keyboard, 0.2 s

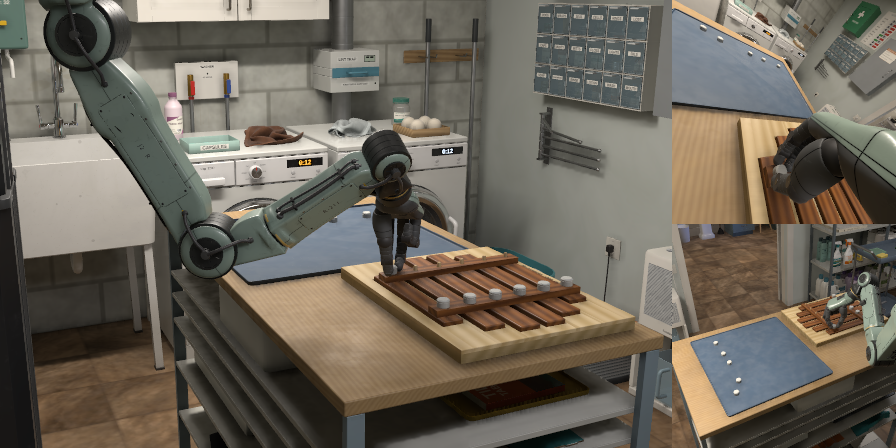R 104 501 1531, 0 100 0, 30 0 95, 13, tips 20 40 149, 31 71 150, 8 72 150, -13 52 67. Base. Camera 568, 0 27 96, 100 0 0

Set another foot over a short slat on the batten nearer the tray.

> x1 thumb -2 -9 2 index 1 5 1 middle 0 5 2 ring 0 -1 1
